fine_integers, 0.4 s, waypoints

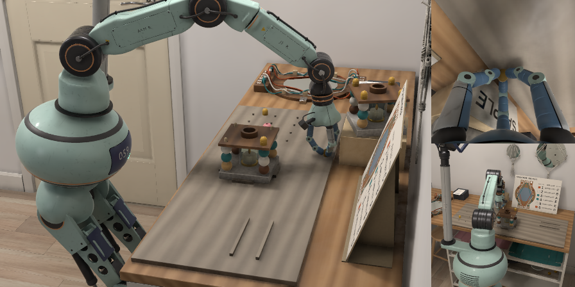R 638 131 811, 10 1 -99, -49 87 -4, 13, tips 0 -15 145, 12 6 145, -13 8 145. Base. Camera 832 -1617 1640, -26 87 -42, 96 27 -3
63841,13057,81090,-7726,29399,-174,1276,0,-1469,14484,1177,629,14469,-1297,775,14458,0,0,0

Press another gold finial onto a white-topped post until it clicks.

62413,12213,84503,-7738,29436,-191,0,0,333,13484,-1024,-571,12971,1051,-625,12804,-1,0,0
